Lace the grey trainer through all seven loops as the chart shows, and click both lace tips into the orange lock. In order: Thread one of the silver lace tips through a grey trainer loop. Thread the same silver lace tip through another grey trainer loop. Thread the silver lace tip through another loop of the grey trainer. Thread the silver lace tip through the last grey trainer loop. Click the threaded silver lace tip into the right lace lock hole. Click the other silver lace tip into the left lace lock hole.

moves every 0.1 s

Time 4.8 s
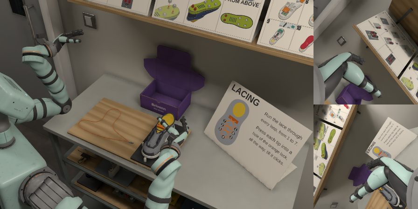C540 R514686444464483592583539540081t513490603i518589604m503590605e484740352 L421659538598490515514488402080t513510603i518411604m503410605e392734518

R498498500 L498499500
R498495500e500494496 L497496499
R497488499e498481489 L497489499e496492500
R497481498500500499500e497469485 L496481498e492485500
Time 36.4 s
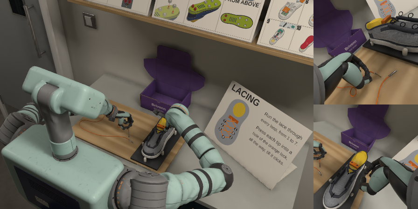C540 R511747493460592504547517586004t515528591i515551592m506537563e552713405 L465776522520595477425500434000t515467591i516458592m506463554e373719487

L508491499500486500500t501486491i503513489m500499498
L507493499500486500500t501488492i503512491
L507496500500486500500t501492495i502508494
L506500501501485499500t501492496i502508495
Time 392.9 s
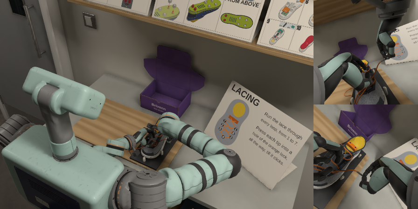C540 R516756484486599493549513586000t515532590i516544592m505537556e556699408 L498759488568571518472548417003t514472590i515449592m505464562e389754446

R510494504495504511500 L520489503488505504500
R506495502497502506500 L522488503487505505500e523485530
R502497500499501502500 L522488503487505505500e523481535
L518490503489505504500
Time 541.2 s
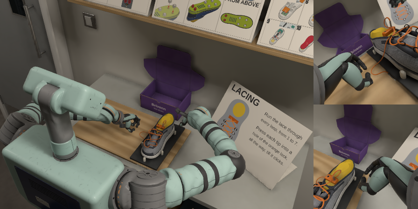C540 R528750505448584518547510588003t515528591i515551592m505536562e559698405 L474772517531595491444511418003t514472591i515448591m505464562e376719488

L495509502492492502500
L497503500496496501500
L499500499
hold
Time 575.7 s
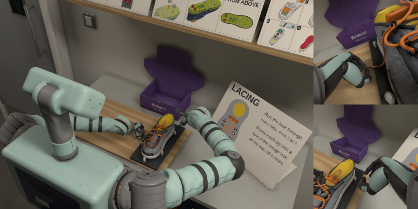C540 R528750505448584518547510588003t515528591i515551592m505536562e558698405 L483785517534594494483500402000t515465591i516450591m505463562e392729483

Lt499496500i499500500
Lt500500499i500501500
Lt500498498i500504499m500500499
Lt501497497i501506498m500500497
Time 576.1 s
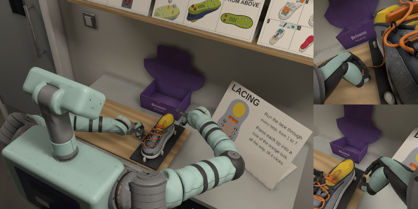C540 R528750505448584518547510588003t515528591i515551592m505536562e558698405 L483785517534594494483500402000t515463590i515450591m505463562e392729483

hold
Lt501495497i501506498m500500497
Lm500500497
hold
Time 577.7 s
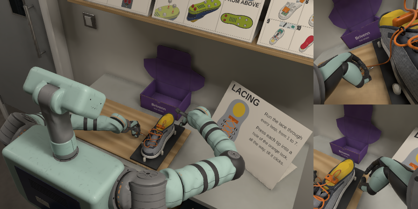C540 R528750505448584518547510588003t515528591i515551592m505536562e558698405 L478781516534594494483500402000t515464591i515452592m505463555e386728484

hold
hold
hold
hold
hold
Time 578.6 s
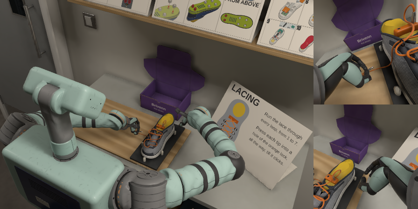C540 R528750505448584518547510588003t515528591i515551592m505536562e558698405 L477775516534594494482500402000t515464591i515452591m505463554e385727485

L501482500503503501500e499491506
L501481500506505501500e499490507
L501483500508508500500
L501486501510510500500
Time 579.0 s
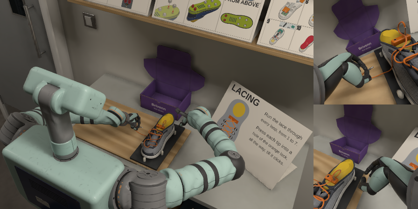C540 R528750505448584518547510588003t515528591i515551592m505536562e558698405 L478768517533594500473510404000t515464591i515452591m505462554e383723487

L501486501511511501500
R499498499 L501487500511511501500
L501488500511511500500
L501489501511511500500
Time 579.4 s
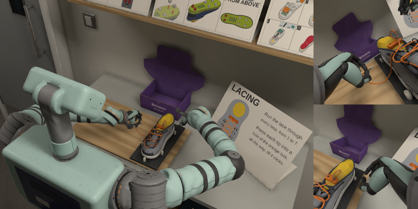C540 R528750505448584518547510588003t515528591i515551592m505536562e558698405 L479763518533594511457525413000t515464591i515452591m505462554e380720489

L501489500511511500500
L501490500511511501500
L501491500510511501500
L501491499510511500500
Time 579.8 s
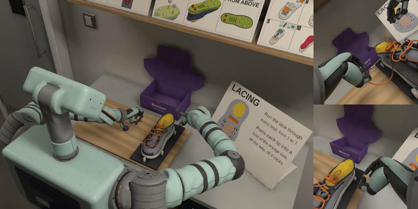C540 R528750505448584518547510588003t515528591i515551592m505536562e558698405 L479759519534592521443538427000t515464591i515452591m505462554e378717490

L501491499511511500500e496491503
L501491500511511500500e496491504
L501491500511510500500e496493503
L501493499511510501500
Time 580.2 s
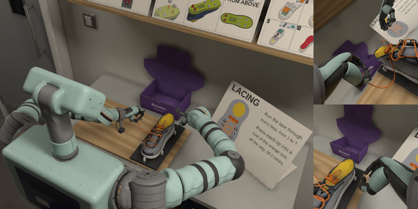C540 R528750505448584518547510588003t515528591i515551592m505536562e558698405 L480756519537588529433547443000t515464591i515452591m505462554e375714491

L501492500511511501500
L501492500510511500500
L502492499510511500500
L502493499511511500500
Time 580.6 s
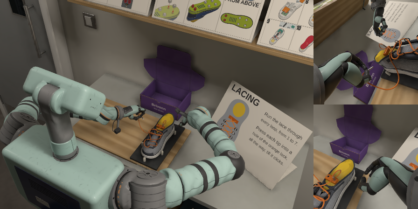C540 R528750505448584518547510588003t515528591i515551592m505536562e558698405 L481753519542582538424555466000t515464591i515452591m505462554e373711492

L502493499511511500500
L502494498511511501500
L503494498511511501500
L503494499511511500500
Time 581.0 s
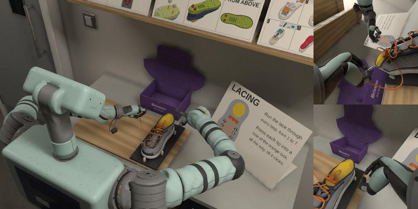C540 R528750505448584518547510588003t515528591i515551592m505536562e558698405 L483750519548576544419558489000t515464591i515452591m505462554e372710492

L503494499511510500500
L503495498511510501500t500494497m500500499
L504496497511511501500
L504495497510511500500i501505498
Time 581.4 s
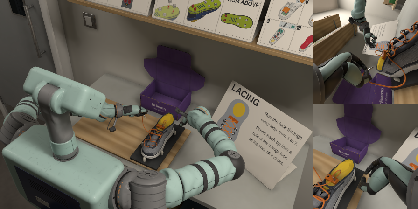C540 R528750505448584518547510588003t515528591i515551592m505536562e558698405 L485749519554570547418557510000t515464591i515452591m505462553e372711492

L504496497510511500500
L504497498510510500500
L502497498507506500500t501494496
hold
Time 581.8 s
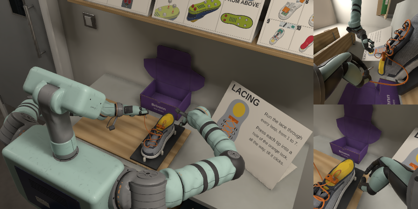C540 R528750505448584518547510588003t515528591i515551592m505536562e558698405 L486748519560563549421554528000t515464591i515452592m505462553e372714490

hold
hold
hold
L502498498504505500500
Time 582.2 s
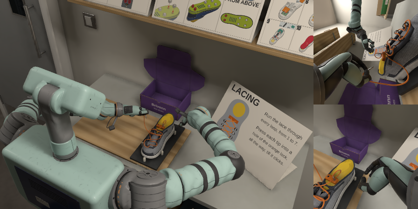C540 R528750505448584518547510588003t515528591i515551592m505536562e558698405 L487748518561563549421554530000t515464591i515452592m505462553e372714490

L504497497509510501500
L504498497511511501500
L504498497511511500500
L504498497511510500500t501493495i501507496
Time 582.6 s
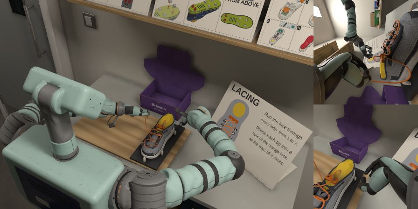C540 R528750505448584518547510588003t515528591i515551592m505536562e558698405 L489747518568556547427546551000t515464591i515452592m505462553e374718488

L505497497511510501500t501492495i501508496
L505497496511511501500i501507497
L505498497511511500500t500494497i501505498e511508497
L505498497511511500500e512507498
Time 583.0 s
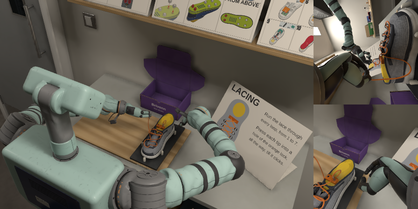C540 R528750505448584518547510588003t515528591i515551592m505536562e558698405 L492747517576548544437535569000t515464591i515452592m505462553e377721487

L505498497511511501500
L506498497511511501500
L506498497511510501500i501505497
L506499496511510501500
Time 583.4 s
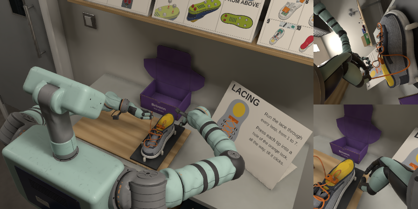C540 R528750505448584518547510588003t515528591i515551592m505536562e558698405 L494746516581543540448523582000t515464591i515452592m505462553e382721488

L506499496511511501500
L507498496511511501500
L507499496510510501500
L508500495509509500500
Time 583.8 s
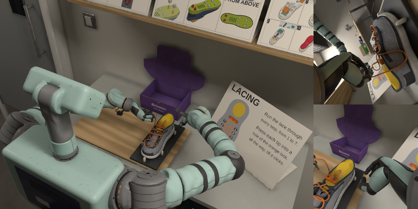C540 R528750505448584518547510588003t515528591i515551592m505536562e558698405 L497747514587538532462508592000t515464591i515451592m505462553e388719490

L509501495507507500500
L509503495
L508505494501501501500
L505505495
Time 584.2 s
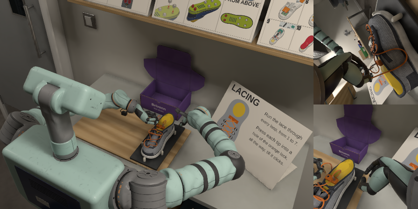C540 R528750505448584518547510588003t515528591i515551592m505536562e558698405 L502749512589536529469501595000t515464591i515451592m505462553e393719490

L503504497
L501502498
hold
hold
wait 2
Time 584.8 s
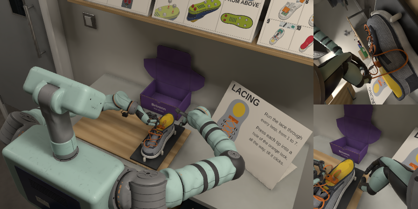C540 R528750505448584518547510588003t515528591i515551592m505536562e558698405 L503750512588537529468502595000t515464591i515451592m505462553e394719490

L500500499501500500500
L500501499502500501500
L499502498502500501500
L499501498502500501500
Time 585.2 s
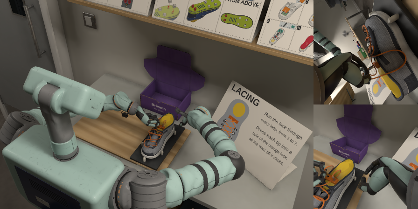C540 R528750505448584518547510588003t515528591i515551592m505536562e558698405 L503752511588537530468499595000t515464591i515451592m505462553e394719490

L499500499
hold
L499500499
L499501499
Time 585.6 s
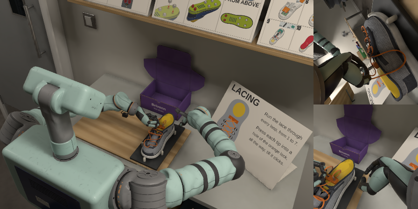C540 R528750505448584518547510588003t515528591i515551592m505536562e558698405 L503752512588537530468498595000t515464591i515451592m505462553e394719490

L499501499
L500501498
hold
hold
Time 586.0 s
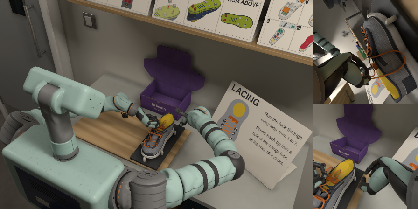C540 R528750505448584518547510588003t515528591i515551592m505536562e558698405 L503753511588537530468498595000t514463591i515451592m505462553e394720489

L499499499t502495496
hold
Lt502494496
Lt502493496i501506497
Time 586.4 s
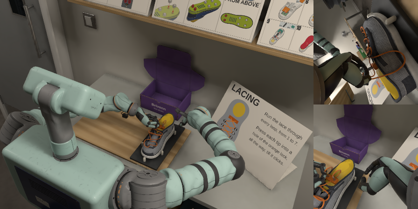C540 R528750505448584518547510588003t515528591i515551592m505536562e558698405 L503753511588537530468498595000t514464590i515452592m505462553e394720489

Lt502491495i501508496
Lt502490494
Lt503488492i502511494
L499499499497500499500t504483487i504516489
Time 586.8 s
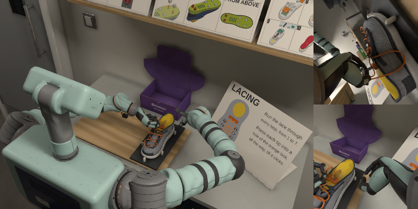C540 R528750505448584518547510588003t515528591i515551592m505536562e558698405 L503753511588537530468499595000t514464590i515452592m505462553e394720489

L499500500494500498500t504484488i503515490
L500500500492500497500t504486490i503513492
L500501499491500497500t504484488i503515490
L499502499493500498500t504483487i503516489
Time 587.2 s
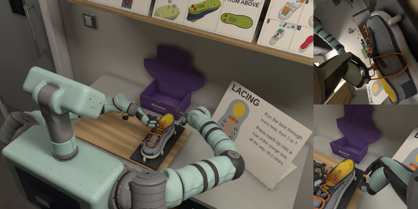C540 R528750505448584518547510588003t515528591i515551592m505536562e558698405 L503753512589537526469510594000t514463590i515451592m505462553e396722488

L499502499495500498500
L500503499
L500503499i503517488
L499504499
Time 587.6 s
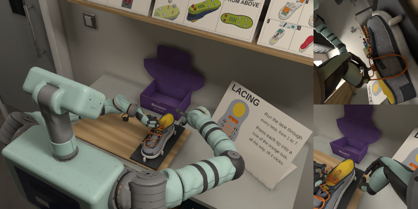C540 R528750505448584518547510588003t515528591i515551592m505536562e558698405 L503754512590536524469515594000t513463589i516451592m505462553e397723487

L500504499
L500505499
L499505499
L499504499
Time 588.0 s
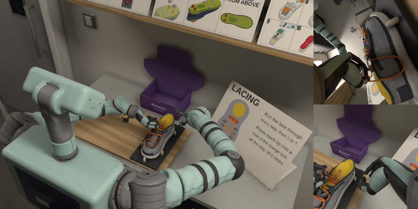C540 R528750505448584518547510588003t515528591i515551592m505536562e558698405 L503756512590536524469515594000t512462589i516451592m505462553e397724487

L500502499t507484489
hold
hold
hold
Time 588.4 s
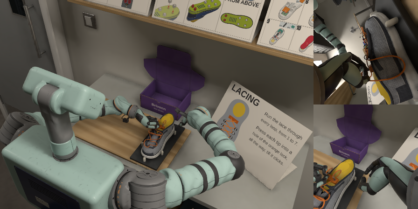C540 R528749505448584518547510588003t515528591i515551592m505536562e558698405 L503756512590536524469515594000t512462589i516451592m505462553e398724487

hold
hold
L500500499
L500499499
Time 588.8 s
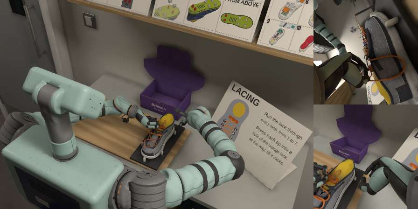C540 R528750505448584518547510588003t515528591i515551592m505536562e558698405 L503756512590536524469515594000t512463589i516451592m505462553e398724487

L500498499
L500497499
Lt508484490
Lt507487493i503514491
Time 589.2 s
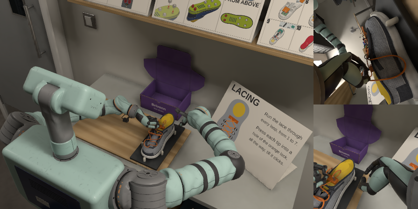C540 R528750505448584518547510588003t515528591i515551592m505536562e558698405 L503756512590537524469515594000t513463590i516451592m505462553e397724487

Lt506492496i501510494m500500499
Lt506493496i502508494
Li502508495
hold
Lt503491495i501509495m500500501
